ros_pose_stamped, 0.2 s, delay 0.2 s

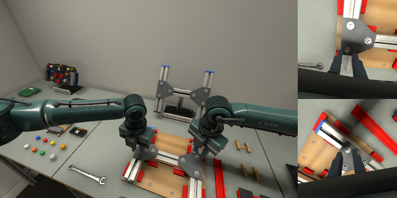R 344 -250 944, 1 0 -100, -92 -38 -1, 24. L 395 -27 943, 0 0 -100, -59 -80 0, 24. Base. Camera 115 -16 1382, 79 -15 -59, -18 -98 0
right_pose: {position: {x: 0.3444, y: -0.2502, z: 0.9435}, orientation: {x: -0.832, y: 0.555, z: -0.003, w: 0.003}}
right_gripper: {position: 0.0236}
left_pose: {position: {x: 0.3955, y: -0.0275, z: 0.9427}, orientation: {x: 0.950, y: -0.313, z: 0.002, w: 0.001}}
left_gripper: {position: 0.0236}
base: {forward: 0.0000, left: 0.0000, turn_left: 0.000}

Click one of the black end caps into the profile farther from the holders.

right_pose: {position: {x: 0.3443, y: -0.2504, z: 0.9462}, orientation: {x: -0.832, y: 0.555, z: -0.002, w: 0.002}}
left_pose: {position: {x: 0.3964, y: -0.0276, z: 0.9460}, orientation: {x: 0.950, y: -0.313, z: 0.002, w: 0.000}}
base: {forward: 0.0000, left: -0.0001, turn_left: 0.000}
